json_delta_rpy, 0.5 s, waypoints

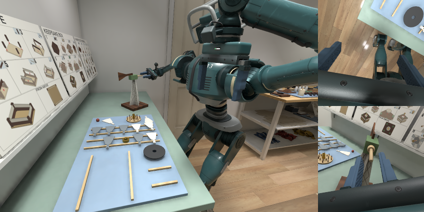R 190 -556 1031, 95 32 -4, 29 -81 51, 30. L 331 301 1117, 0 -1 -100, 0 -100 1, 110. Base. Camera 665 569 1209, -46 -82 -34, -88 48 4

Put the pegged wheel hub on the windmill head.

{"right": {"position": {"x": -47.4, "y": 50.5, "z": -31.6}, "rotation": {"roll": 19.2, "pitch": 10.0, "yaw": 13.4}}, "left": {"position": {"x": -0.4, "y": -0.2, "z": 0.4}}}
